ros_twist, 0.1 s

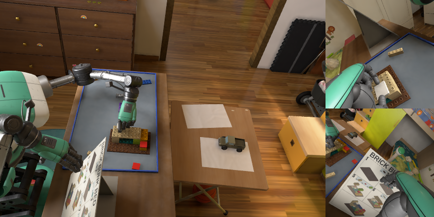R 423 -206 1032, 0 0 -100, 100 0 0, 96, tips 15 -12 123, 21 106 124, 4 106 125, -13 107 122, -28 104 102. L 593 108 848, -12 1 -99, 5 100 0, 16, tips 17 -25 107, 18 -66 109, 6 -45 62, -10 -42 56, -22 -42 51. Base. Camera 648 -717 1821, 10 70 -71, 99 -3 11

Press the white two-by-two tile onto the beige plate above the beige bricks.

right_twist: {linear: {x: 0.000, y: 0.000, z: 0.000}, angular: {x: 0.00, y: 0.00, z: 0.00}}
right_gripper: {position: 0.096}
right_thumb: {thumb_x: 0.000, thumb_y: 0.000, thumb_z: 0.000}
right_index: {index_x: 0.000, index_y: 0.000, index_z: 0.000}
right_middle: {middle_x: 0.000, middle_y: 0.000, middle_z: 0.000}
right_ring: {ring_x: 0.000, ring_y: 0.000, ring_z: 0.000}
right_little: {little_x: 0.000, little_y: 0.000, little_z: 0.000}
left_twist: {linear: {x: 0.004, y: -0.001, z: -0.018}, angular: {x: -0.04, y: 0.18, z: -0.04}}
left_gripper: {position: 0.001}
left_thumb: {thumb_x: 0.000, thumb_y: 0.000, thumb_z: 0.000}
left_index: {index_x: 0.000, index_y: 0.000, index_z: 0.000}
left_middle: {middle_x: 0.000, middle_y: 0.000, middle_z: 0.000}
left_ring: {ring_x: 0.000, ring_y: 0.000, ring_z: 0.000}
left_little: {little_x: 0.000, little_y: 0.000, little_z: 0.000}
cmd_vel: {linear: {x: 0.000, y: 0.000}, angular: {z: 0.00}}
